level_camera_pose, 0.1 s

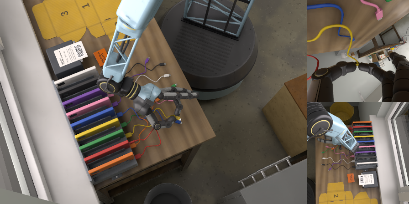R 89 1227 382, 82 45 -35, 53 -36 77, 4, tips 0 -16 158, 30 98 174, 0 11 161, -30 103 174. Camera 2052, 0 94 34, 100 0 0
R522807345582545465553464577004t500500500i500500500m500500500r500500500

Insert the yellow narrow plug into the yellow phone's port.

R518803347577531444563449558000t500515491i500497502m500476484r500505496
